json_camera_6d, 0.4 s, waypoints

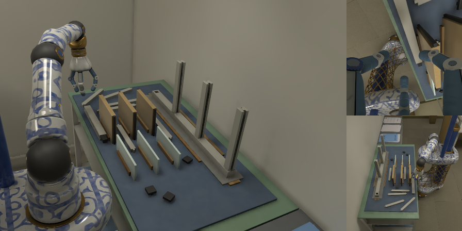R -384 -110 1351, 3 92 39, 93 13 -36, 59, tips 0 -38 146, 33 19 147, -33 19 146. Base. Camera 818, 9 -85 -51
{"arm": {"position": [-0.384, -0.110, 1.351], "rotation": [0.376, -0.371, 0.849, 0.926, 0.126, -0.356], "gripper": 0.059, "thumb": [0.000, -0.038, 0.146], "index": [0.033, 0.019, 0.147], "middle": [-0.033, 0.019, 0.146]}, "base": [0.000, 0.000, 0.000]}

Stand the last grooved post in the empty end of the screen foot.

{"arm": {"position": [-0.383, -0.023, 1.433], "rotation": [0.534, -0.320, 0.783, 0.845, 0.224, -0.485], "gripper": 0.059, "thumb": [0.000, -0.037, 0.146], "index": [0.033, 0.019, 0.147], "middle": [-0.033, 0.019, 0.147]}, "base": [0.000, 0.000, 0.000]}
